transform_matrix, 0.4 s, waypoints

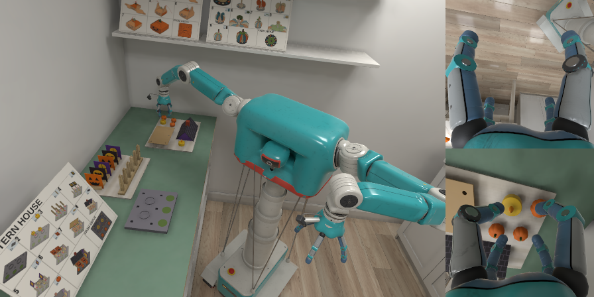R -7 -839 72, 1 0 -100, -100 -7 -1, 59, tips 0 -36 123, 36 0 123, 0 36 123, -36 0 123. L 385 327 265, 0 0 -100, 0 -100 0, 126, tips 0 73 123, 73 0 123, 0 -73 123, -73 0 123. Base. Camera 996 384 934, -66 -48 -58, -64 76 10
right matrix: 0.072 -0.997 0.007 -0.007 -0.997 -0.072 0.001 -0.839 0.000 -0.007 -1.000 0.072; gripper: 0.059; thumb: 0.000 -0.036 0.123; index: 0.036 0.000 0.123; middle: 0.000 0.036 0.123; ring: -0.036 0.000 0.123
left matrix: 1.000 0.000 -0.001 0.385 0.000 -1.000 0.000 0.327 -0.001 0.000 -1.000 0.265; gripper: 0.126; thumb: 0.000 0.073 0.123; index: 0.073 0.000 0.123; middle: 0.000 -0.073 0.123; ring: -0.073 0.000 0.123
base: 0.000 0.000 0.000

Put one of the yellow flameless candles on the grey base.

right matrix: 0.073 -0.997 0.007 0.005 -0.997 -0.073 0.001 -0.833 0.000 -0.007 -1.000 0.045; gripper: 0.048; thumb: 0.000 -0.031 0.123; index: 0.030 0.000 0.123; middle: 0.000 0.030 0.123; ring: -0.030 0.000 0.123
